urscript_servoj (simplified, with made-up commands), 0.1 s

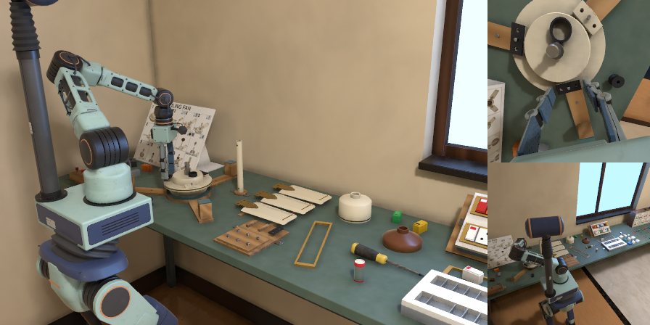R joints -83 57 -74 113 62 65 41, 417 223 92, 0 0 -100, -87 -50 0, 62. Torso joints 320. Base. Camera -651 -1167 689, 69 65 -31, 67 -74 -3
servoj([-1.4457, 0.9877, -1.2968, 1.9675, 1.0879, 1.1361, 0.7150])
rq_move(141)
set_torso([0.320])
set_base([0.000, 0.000, 0.0000])

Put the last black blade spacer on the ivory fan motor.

servoj([-1.4712, 0.9500, -1.3767, 1.9600, 1.0395, 1.1963, 0.7381])
